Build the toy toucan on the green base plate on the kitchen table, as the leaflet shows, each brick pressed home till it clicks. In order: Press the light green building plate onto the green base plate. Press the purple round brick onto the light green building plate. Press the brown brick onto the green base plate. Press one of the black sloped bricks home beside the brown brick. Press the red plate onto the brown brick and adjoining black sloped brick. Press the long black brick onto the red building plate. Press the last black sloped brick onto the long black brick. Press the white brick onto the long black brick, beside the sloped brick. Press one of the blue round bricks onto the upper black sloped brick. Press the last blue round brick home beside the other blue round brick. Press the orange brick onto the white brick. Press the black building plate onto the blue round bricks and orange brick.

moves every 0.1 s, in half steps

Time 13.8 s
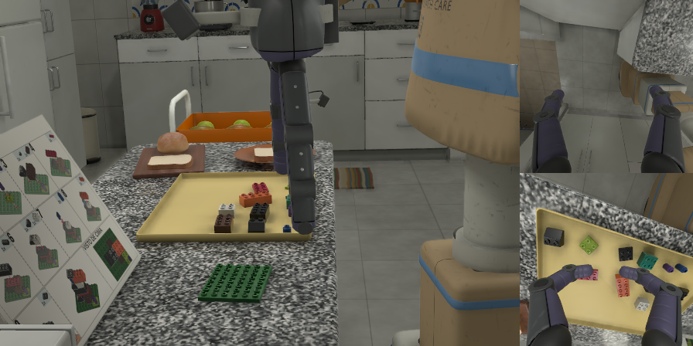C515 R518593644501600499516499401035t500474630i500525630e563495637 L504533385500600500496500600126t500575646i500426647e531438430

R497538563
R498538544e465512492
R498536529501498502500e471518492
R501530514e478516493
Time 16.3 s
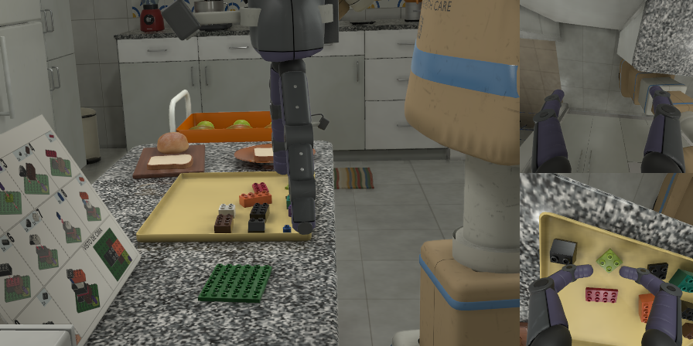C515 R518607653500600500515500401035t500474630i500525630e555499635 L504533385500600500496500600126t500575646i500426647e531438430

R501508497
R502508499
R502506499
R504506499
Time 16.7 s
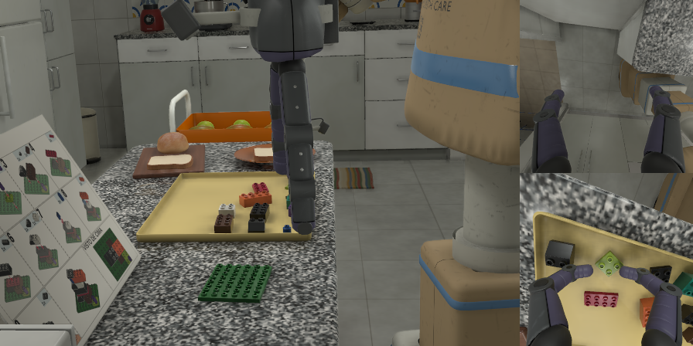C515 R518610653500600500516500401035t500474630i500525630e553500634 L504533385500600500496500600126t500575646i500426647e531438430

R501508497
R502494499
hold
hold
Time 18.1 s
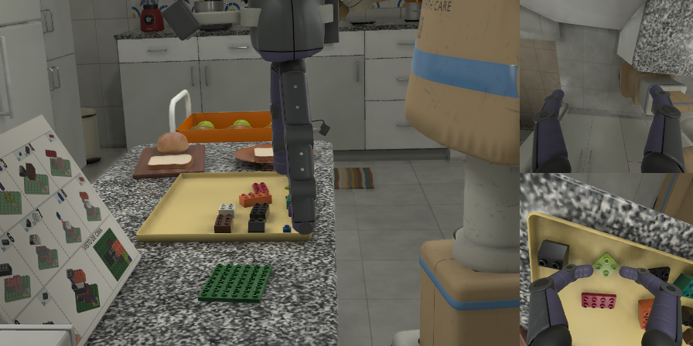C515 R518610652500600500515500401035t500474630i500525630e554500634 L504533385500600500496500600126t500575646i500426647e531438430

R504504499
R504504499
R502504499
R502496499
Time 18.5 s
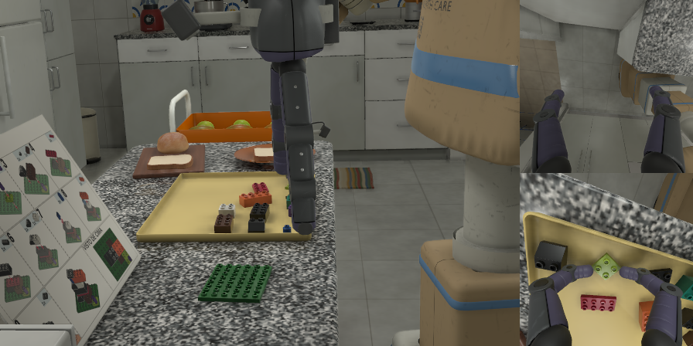C515 R519612652500600500515500401035t500474629i500526630e553501634 L504533385500600500496500600126t500575646i500426647e531438430

hold
hold
R501496497
hold
hold
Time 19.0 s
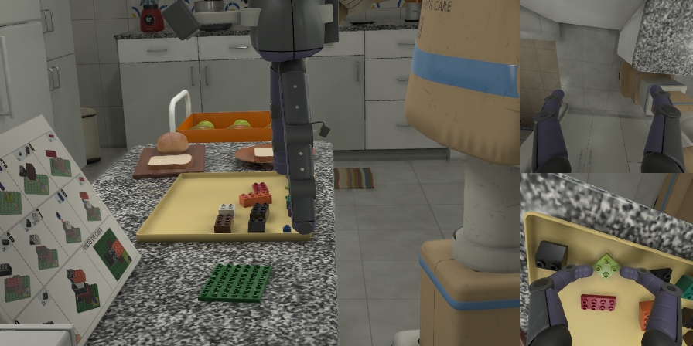C515 R519611652500600500515500401035t500474630i500526630e553501634 L504533385500600500496500600126t500575646i500426647e531438430

Rt500507500i500495500
R503494497
Ri500495500
Rt500498500i500499500
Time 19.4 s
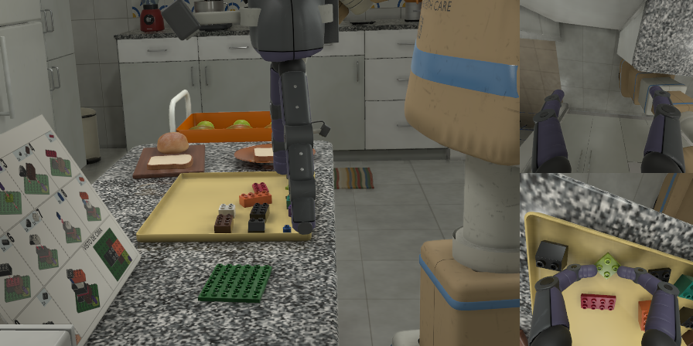C515 R519611651500600500516500401026t500479630i500522631e554500634 L504533385500600500496500600126t500575646i500426647e531438430

Rt500500498i500496498
Ri500495498
R502496499t500503499i500494498
Rt500504499i500494498
Rt500505498i500493497
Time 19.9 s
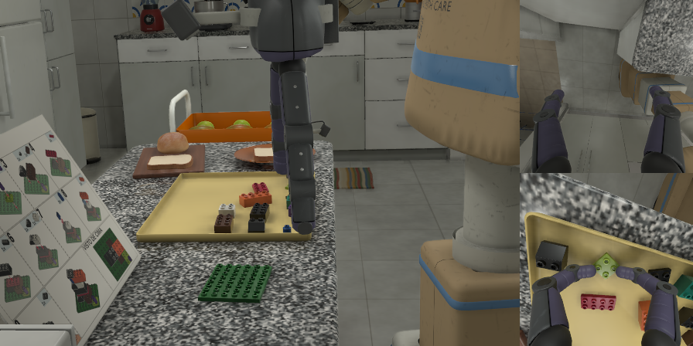C515 R519611652500600500516500401026t500478630i500521630e554500634 L504533385500600500496500600126t500575646i500426647e531438430

Rt500506498i500492497
R502492499i500491496
R501486497t500507497i500490496
R502472495502500499500
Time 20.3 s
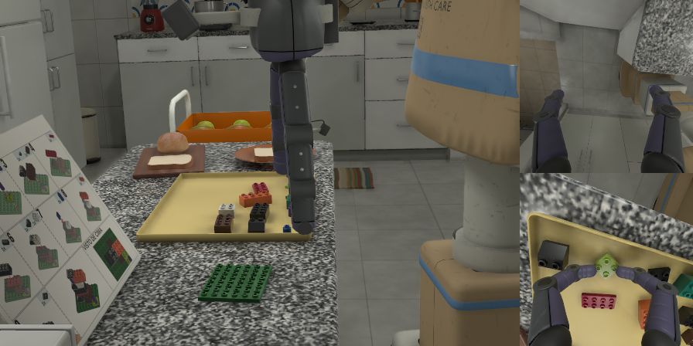C515 R519610652500600500516500401026t500478630i500521630e554500635 L504533385500600500496500600126t500575646i500426647e531438430

R501454491
R497446482500498500500
R491446467
R486458447500496500500
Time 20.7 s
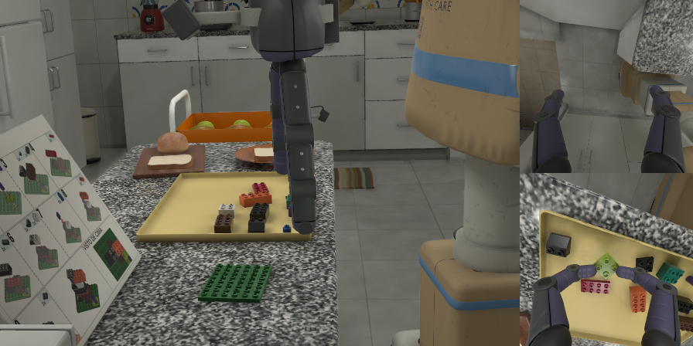C515 R518601648500600500516500401026t500479630i500521630e559497636 L504533385500600500496500600126t500575646i500426647e531438430

R481472430500494500500
R475486413500492500500
R471494402500492500500
R470498394499492498500
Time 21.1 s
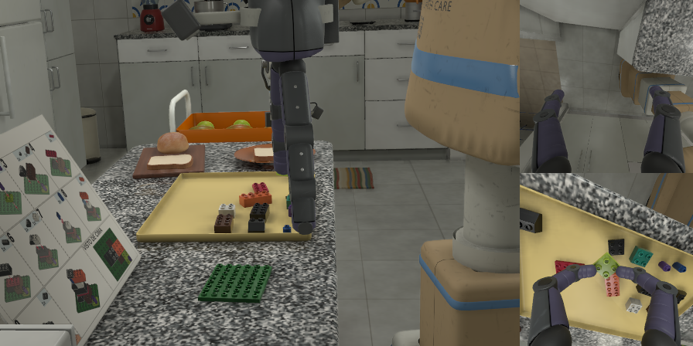C515 R513597634500600501521501402026t500479630i500521630e557496636 L504533385500600500496500600126t500575646i500426647e531438430

R470498389499490498500
R469498386498488501500e429498476
R470498389498488501500e426498471
R468496390500488500500e421504462
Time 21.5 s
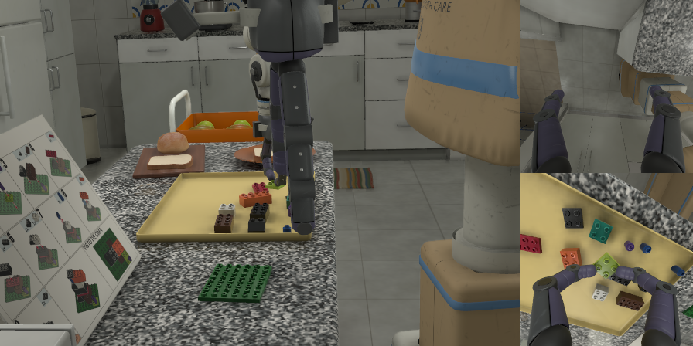C515 R506598608500600500529501404026t500479630i500521630e543496631 L504533385500600500496500600126t500575646i500426647e531438430

R470498389500488500500e417510453
R470498389498490501500
R469498387498488501500
R470496389500488500500
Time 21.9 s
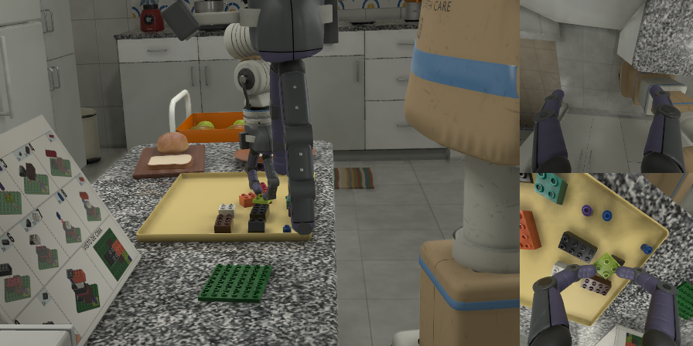C515 R499598585500600501537501407026t500479630i500521630e527498620 L504533385500600500496500600126t500575646i500426647e531438430

R468498390500488500500
R467498388498488501500
R467498388498488501500
R470496389498490501500e444506406
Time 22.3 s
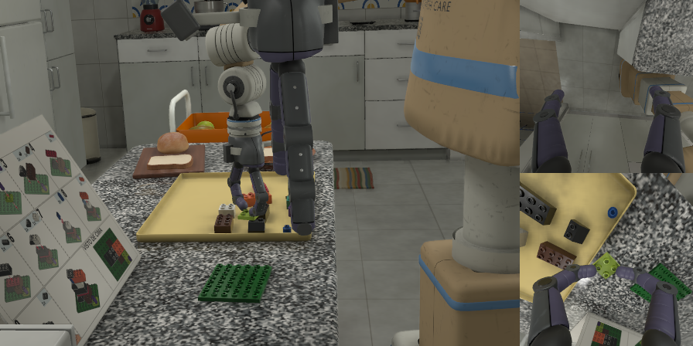C515 R492598562500600500545500410026t500479630i500521630e512501603 L504533385500600500496500600126t500575646i500426647e531438430

R470496389500490500500e449504397
R468498390500488500500e456502393
R471500391500488500500
R470498396500490500500
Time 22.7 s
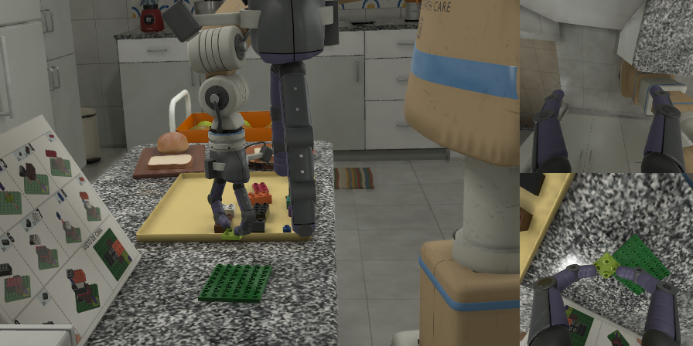C515 R486598542501600501551500414026t500479630i500521630e503502581 L504533385500600500496500600126t500575646i500426647e531438430

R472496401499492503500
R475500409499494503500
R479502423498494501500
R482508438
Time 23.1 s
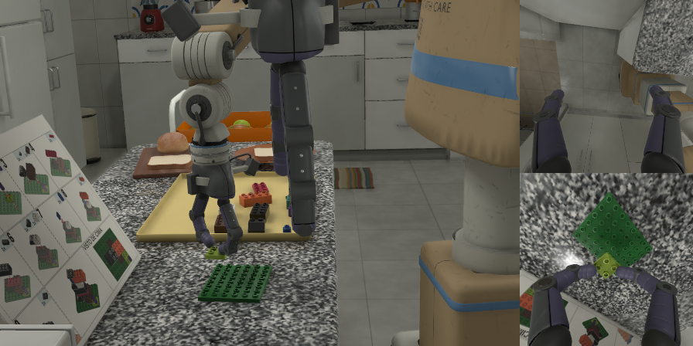C515 R480599520501600500556500417025t500479630i500521630e502503561 L504533385500600500496500600126t500575646i500426647e531438430

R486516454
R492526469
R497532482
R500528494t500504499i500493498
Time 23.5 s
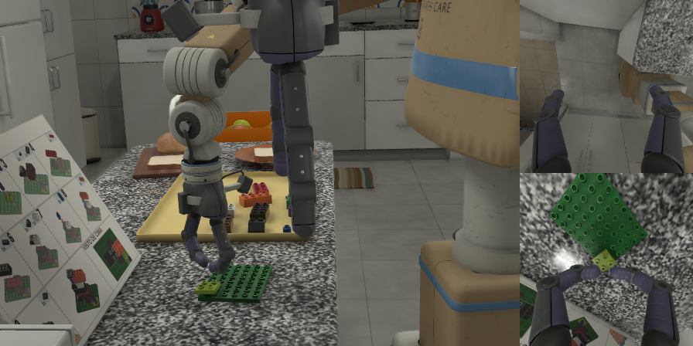C515 R478604512501600500556500417011t500484627i500512627e504507551 L504533385500600500496500600126t500575646i500426647e531438430

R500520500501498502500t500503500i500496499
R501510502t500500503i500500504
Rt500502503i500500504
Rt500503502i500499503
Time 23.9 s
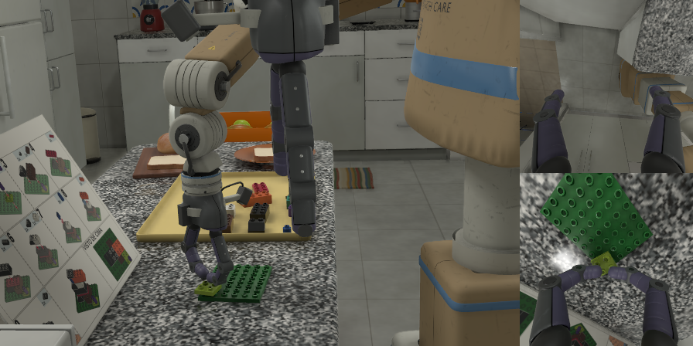C515 R477607512500600501557500418008t500486630i500510629e505510549 L504533385500600500496500600126t500575646i500426647e531438430

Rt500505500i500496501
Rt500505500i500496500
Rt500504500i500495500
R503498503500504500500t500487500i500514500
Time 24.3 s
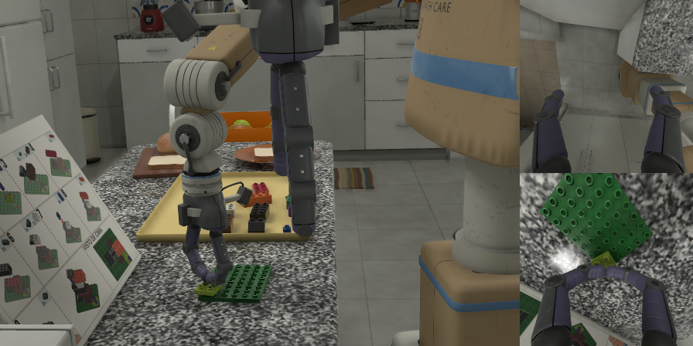C515 R477607512500600501557500418000t500492630i500507631e505510549 L504533385500600500496500600126t500575646i500426647e531438430

R501498504498508501500t500481501i500519500
R501496504498514501500t500484501
R502496506498518501500
R502496506500520500500i500504500
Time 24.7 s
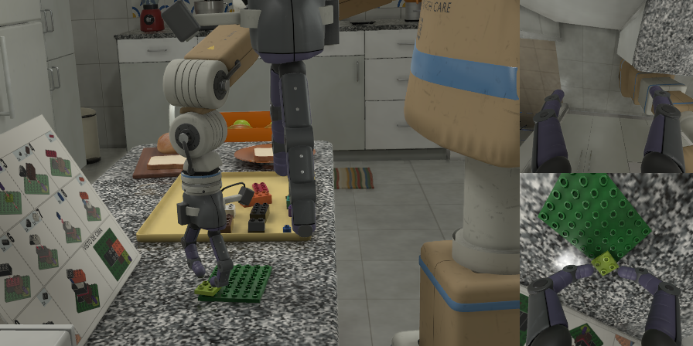C515 R477607512500600500549500413034t500474631i500524631e504510550 L504533385500600500496500600126t500575646i500426647e531438430

R502498506500518500500
R501498502500514500500t500500499
R501498502500510500500
R503500501500506500500
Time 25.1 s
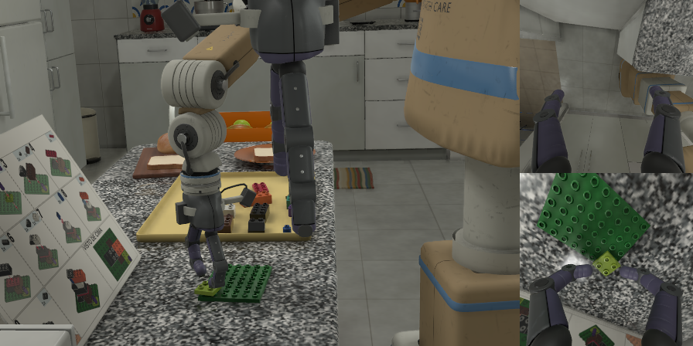C515 R477607512500600500540500409036t500473631i500526631e505511550 L504533385500600500496500600126t500575646i500426647e531438430

R503502503
R503504503
R503504503
R503504503
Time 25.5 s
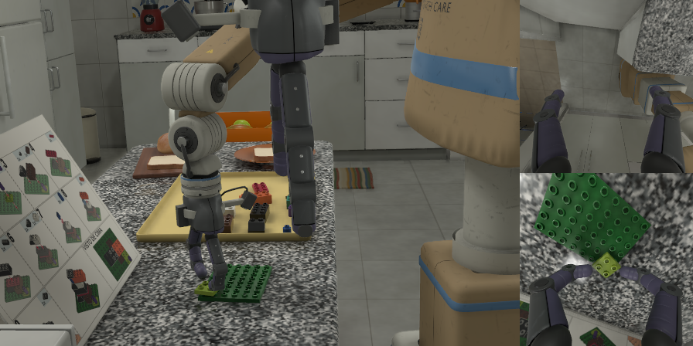C515 R477609512500600500539500408036t500473630i500526631e505512549 L504533385500600500496500600126t500575646i500426647e531438430

R503504503
hold
hold
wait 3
R504498505
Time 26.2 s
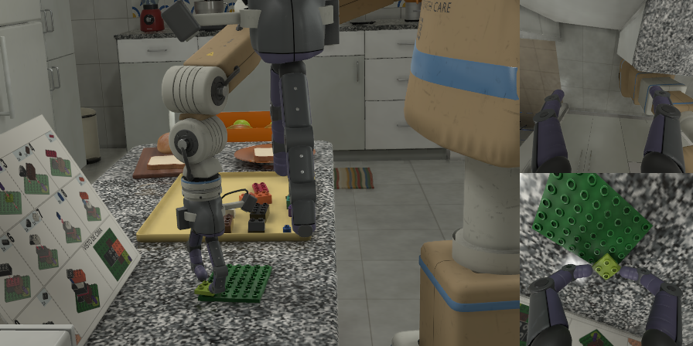C515 R477609512500600500539500408036t500473630i500526631e505512549 L504533385500600500496500600126t500575646i500426647e531438430

R505498507
hold
hold
hold
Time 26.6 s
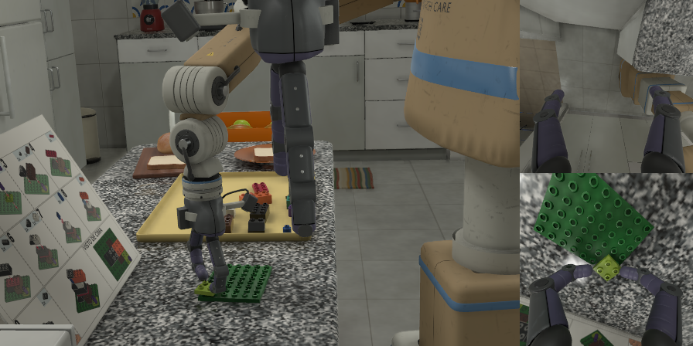C515 R477610513500600500539500408036t500473630i500526631e505512550 L504533385500600500496500600126t500575646i500426647e531438430

R502496499t500506500i500495500
R501496497
Ri500495500
Rt500502500i500495500
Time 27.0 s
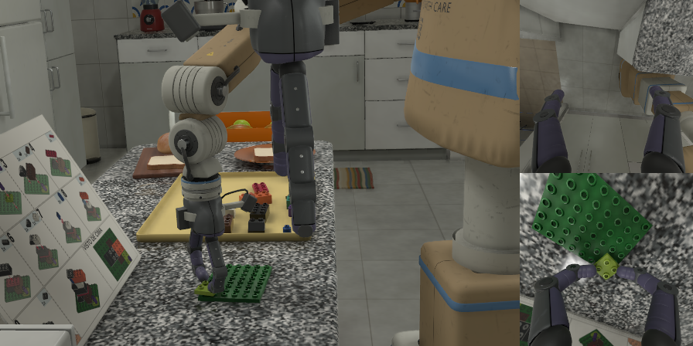C515 R477609512500600500539500408027t500478630i500522631e505512549 L504533385500600500496500600126t500575646i500426647e531438430

Rt500497500i500499500
Rt500500498i500496498
Ri500495497
Rt500504499i500494498
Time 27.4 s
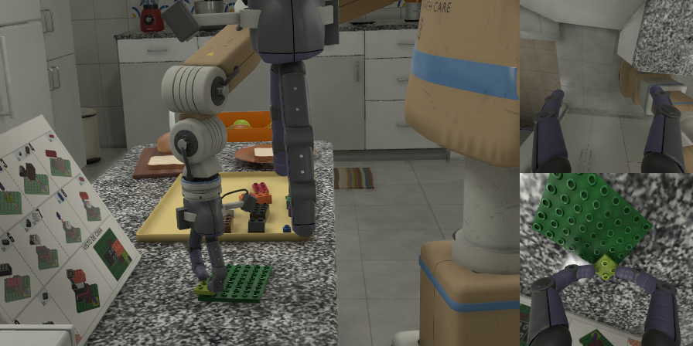C515 R477609512500600500539500408026t500477629i500520630e505512549 L504533385500600500496500600126t500575646i500426647e531438430

Ri500493498
R503494501t500505498
R503494501t500506498i500491497
R505494502501492502500t500507497i500490496
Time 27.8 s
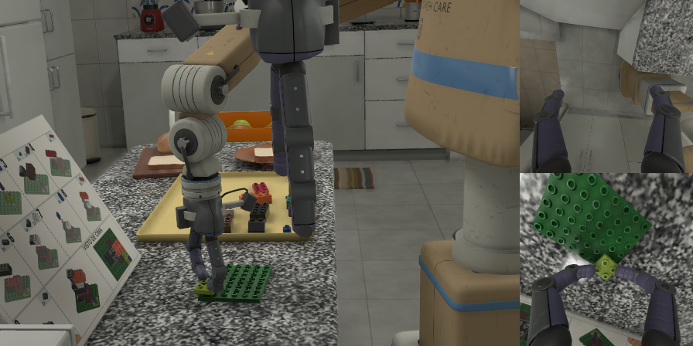C515 R477609512500600500539500408025t500477630i500519631e505512549 L504533385500600500496500600126t500575646i500426647e531438430

R507494502501486502500t500508497i500489495
R507494502500482500500
R509496501499482498500
R507498502498488501500
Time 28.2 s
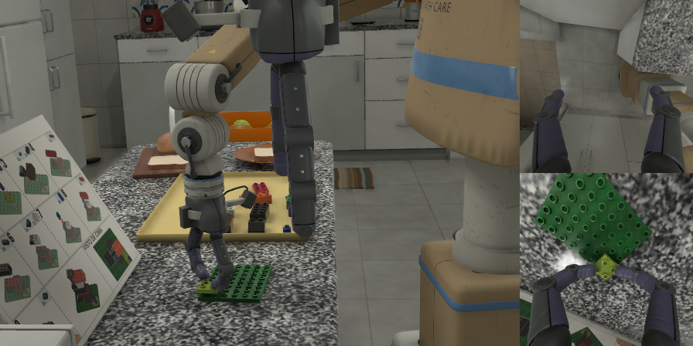C515 R478609512500600500550500414025t500477631i500519631e505511550 L504533385500600500496500600126t500575646i500426647e531438430

hold
hold
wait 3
R503498503500498500500
R503502503
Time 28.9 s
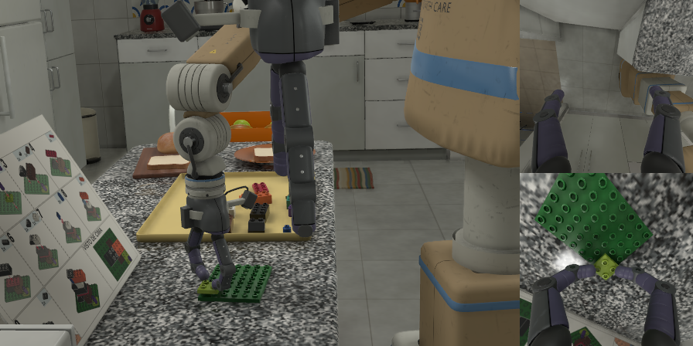C515 R478609512499600500552500414025t500477631i500519631e505511551 L504533385500600500496500600126t500575646i500426647e531438430

R503506503
R503508503
R503508503
R503512503
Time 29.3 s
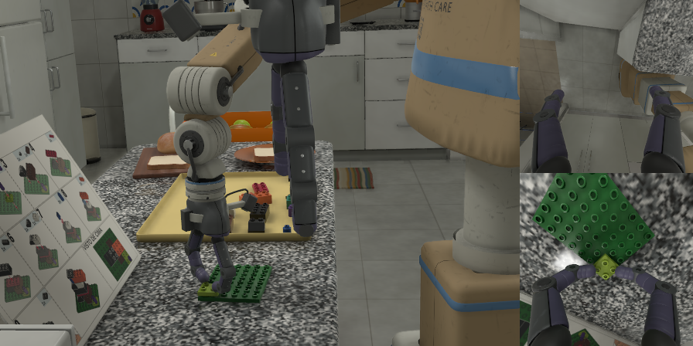C515 R478610512499600500552500414026t500477630i500520630e505512550 L504533385500600500496500600126t500575646i500426647e531438430

R503514503
R503510503
R503512503
hold
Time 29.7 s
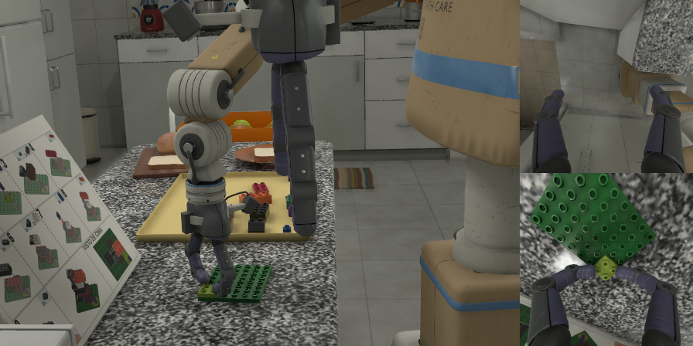C515 R478611512499600500552500414026t500477629i500520629e505513550 L504533385500600500496500600126t500575646i500426647e531438430

R501498502
hold
hold
R505500502
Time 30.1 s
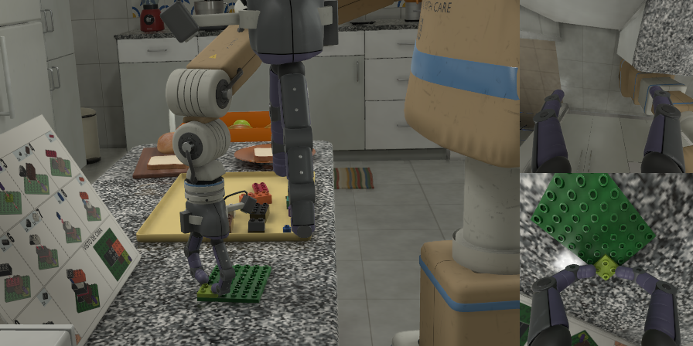C515 R478611512499600500552500414026t500478630i500520630e505512550 L504533385500600500496500600126t500575646i500426647e531438430

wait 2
R505498502t500506497i500490496
Rt500503499i500496499
R503496503t500499500i500501500
R503496503t500497500i500503500
Rt500495500i500505500
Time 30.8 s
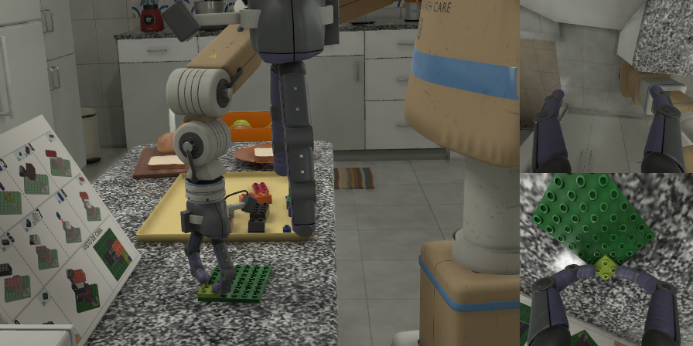C515 R478610512500600500552500414027t500476630i500521630e505512550 L504533385500600500496500600126t500575646i500426647e531438430

R503496503t500497500
R503488503i500503500
R504476505
R507462512
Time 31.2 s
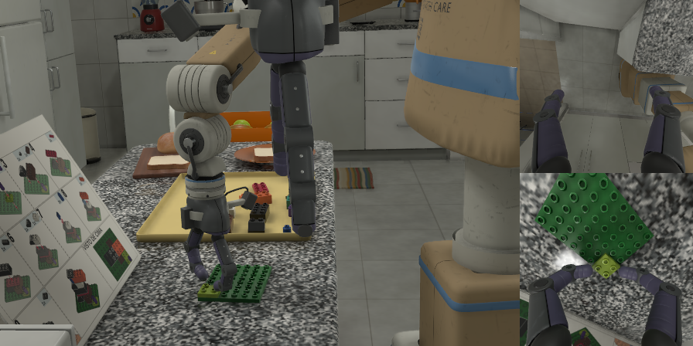C515 R478608512499600500552500414035t500473630i500525630e504511551 L504533385500600500496500600126t500575646i500426647e531438430

R511452524500498500500
R518456540500496500500
R524470557501494497500
R531482574501492497500
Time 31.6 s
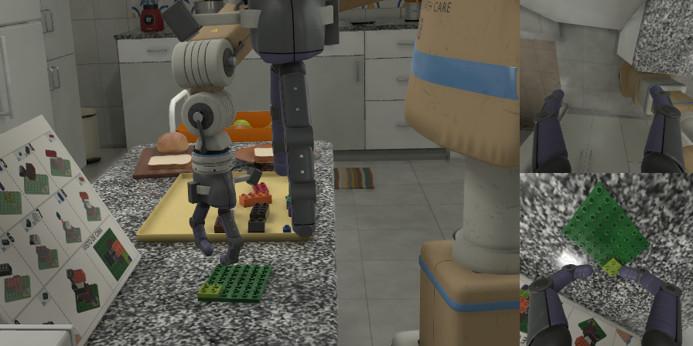C515 R481601520499600500554500416035t500473630i500525630e502506563 L504533385500600500496500600126t500575646i500426647e531438430

R538490586500490500500
R542496597500488500500
R544498603499486498500
R546496607499484498500e526484599
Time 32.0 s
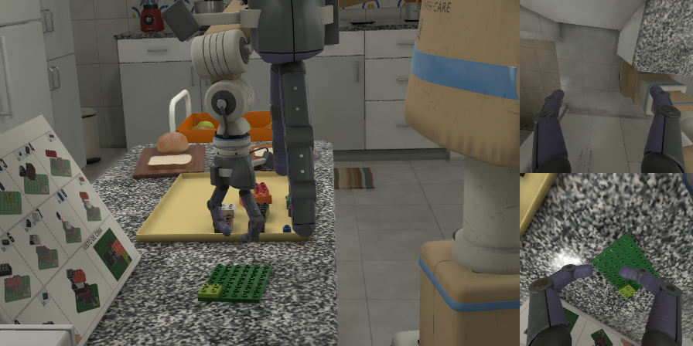C515 R489600539499600500561500421035t500473630i500525630e504505584 L504533385500600500496500600126t500575646i500426647e531438430

R545496605500484500500e532482595
R545498605502484499500e543490595
R545498605501484497500e551492592
R544498603501486497500e557490587
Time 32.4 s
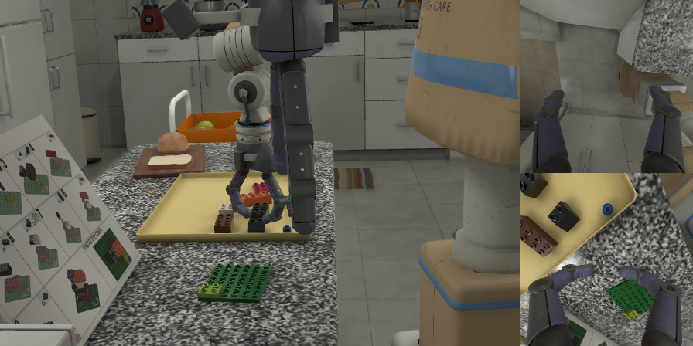C515 R498599561500600500570500428035t500473630i500525630e513502604 L504533385500600500496500600126t500575646i500426647e531438430

R544498603500486500500e564486582
R544496603500486500500e573488579
R546496602502486499500
R541496596502488499500
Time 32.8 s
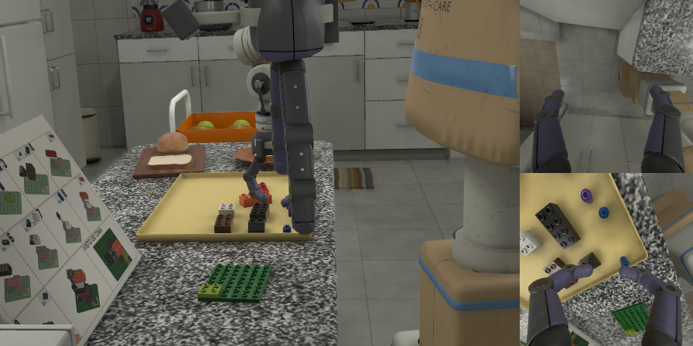C515 R506599582500600500576500435035t500473630i500525630e528499622 L504532385500600500496500600126t500575646i500426647e531438430

R539498590500488500500
R531500576500492500500
R528506560502494499500
R520514541
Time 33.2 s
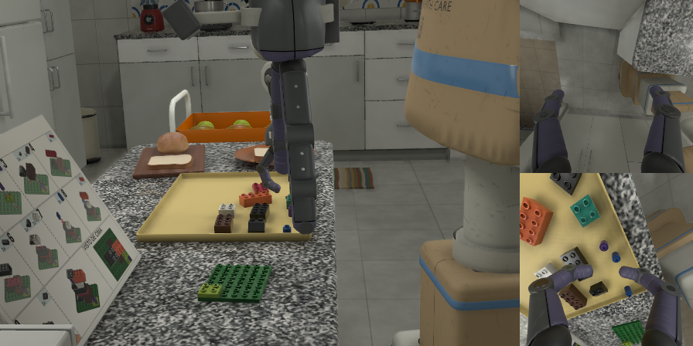C515 R513600599500600499580500441035t500473630i500525630e543498631 L504532385500600500496500600126t500575646i500426647e531438430

R515522527
R508522514
R505516507
R503508501
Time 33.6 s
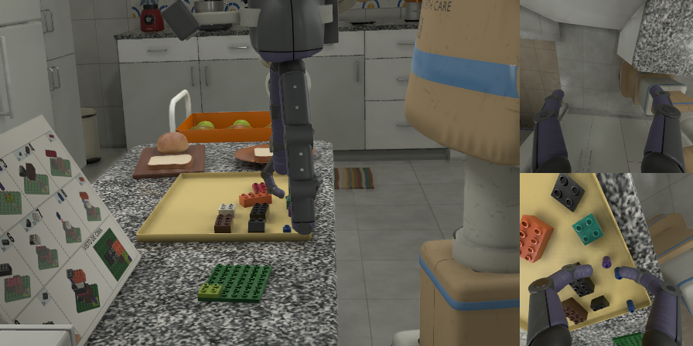C515 R515605603500600500581500441035t500473630i500525630e545500631 L504533385500600500496500600126t500575646i500426647e531438430

hold
hold
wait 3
R500496496
R500496494
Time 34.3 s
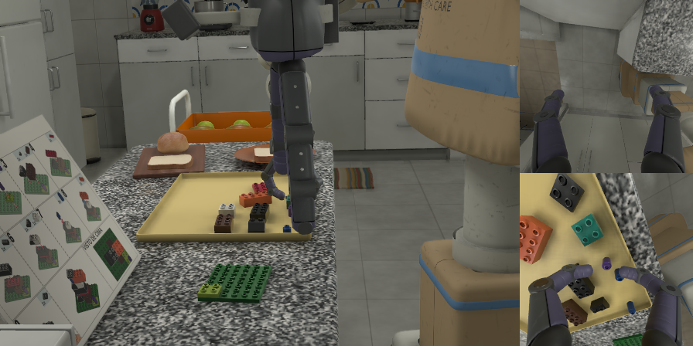C515 R515605603500600500581500441035t500473630i500525630e545500631 L504533385500600500496500600126t500575646i500426647e531438430

hold
hold
hold
R502506499t500503500i500499500
R502514499t500505499i500496499
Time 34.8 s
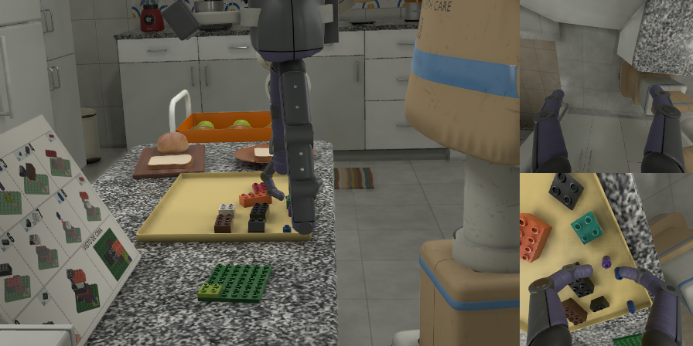C515 R514606603500600500581500441034t500474630i500525630e544500631 L504533385500600500496500600126t500575646i500426647e531438430

R502520499t500502500i500498500
R501520497t500503499i500495499
R501516497t500501500i500499500
R502508499i500497499
